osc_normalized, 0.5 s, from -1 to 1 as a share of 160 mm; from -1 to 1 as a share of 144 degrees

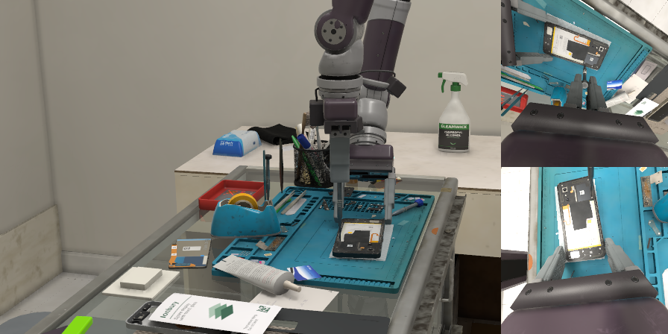R 402 76 25, -8 59 -80, 99 13 0, 74. L 416 182 129, 1 0 -100, -27 96 0, 14. Base. Camera 121 1414 486, 33 -91 -26, -94 -33 -3

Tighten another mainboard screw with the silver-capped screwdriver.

[0.000, 0.000, 0.000, 0.000, 0.000, 0.000, -0.46, 0.000, -0.003, 0.000, 0.001, -0.002, -0.123, 1.00, 0.000, 0.000, 0.000]
